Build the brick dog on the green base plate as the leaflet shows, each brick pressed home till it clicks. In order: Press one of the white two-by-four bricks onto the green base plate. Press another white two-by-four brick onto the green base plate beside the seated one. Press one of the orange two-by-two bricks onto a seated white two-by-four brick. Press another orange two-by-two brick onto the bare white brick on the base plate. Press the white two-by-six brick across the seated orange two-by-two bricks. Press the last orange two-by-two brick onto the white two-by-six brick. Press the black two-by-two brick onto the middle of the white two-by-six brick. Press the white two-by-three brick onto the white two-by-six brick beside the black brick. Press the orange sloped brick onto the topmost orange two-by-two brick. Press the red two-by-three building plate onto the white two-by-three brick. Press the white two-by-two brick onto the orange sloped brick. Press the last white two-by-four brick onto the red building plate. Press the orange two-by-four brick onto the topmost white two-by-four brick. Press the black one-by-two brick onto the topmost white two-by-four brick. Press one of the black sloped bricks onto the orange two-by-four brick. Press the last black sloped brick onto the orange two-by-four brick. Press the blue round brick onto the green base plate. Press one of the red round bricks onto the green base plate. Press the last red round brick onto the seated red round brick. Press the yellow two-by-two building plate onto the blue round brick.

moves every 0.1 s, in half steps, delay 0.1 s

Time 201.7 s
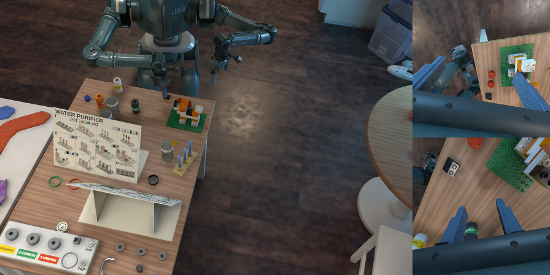C554 R452859582500600499564499423048e377800583 L524830586500600500445500416110e581797630

R522550589501416501500
R527552583501424501500
R523554558500446500500
R513552533500470500500
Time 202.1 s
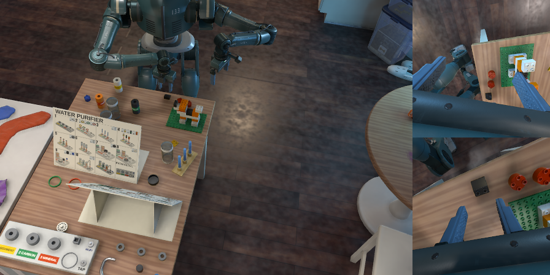C554 R456869600500600500595500469048e383805582 L524830586500600500446500416110e581797630

R505534512500488500500
hold
hold
hold
R497520495
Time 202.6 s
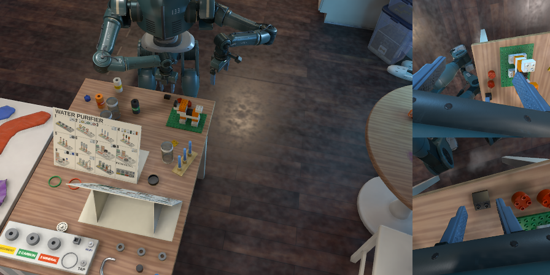C554 R457875602500600500598500478048e386809583 L524830586500600500445500416110e581797630

R497538492
R498548493501502501500
R500546494
R499530499500500500500
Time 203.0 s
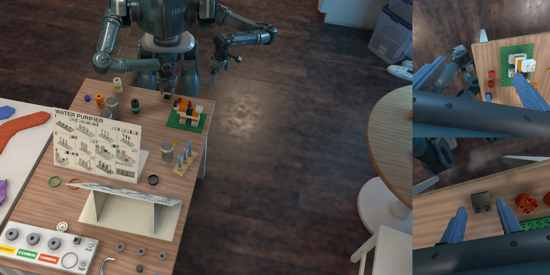C554 R457881601500600500597500477048e386812584 L524830586500600500445500416110e581797630

R500510500
hold
hold
R500500500500500500460
R500500500500500500460
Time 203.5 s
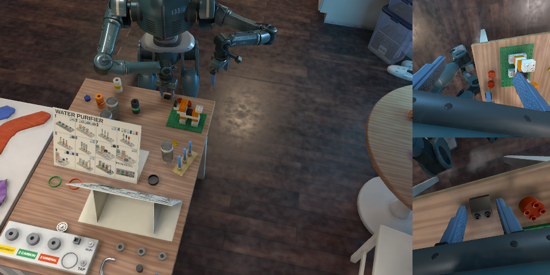C554 R457885601500600500597500477048e386814584 L524830586500600500445500416110e581797630

R500500500500500500460
R500500500500500500464
hold
hold
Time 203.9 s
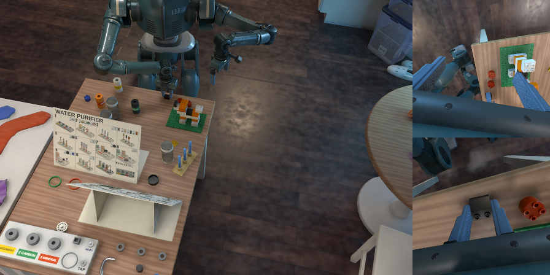C554 R457885601500600500597500477031e386814584 L524830586500600500445500416110e581797630

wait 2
R500476500
R500452497500506500500
R498430487500530500500
R494422476500556500500
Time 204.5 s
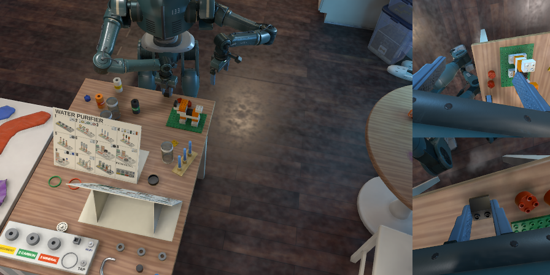C554 R457881601500600500597500476031e385812584 L524830586500600500445500416110e581797630

R491428468500574500500
R491442465500582500500
R495450461500586500500
R502454459500586500500
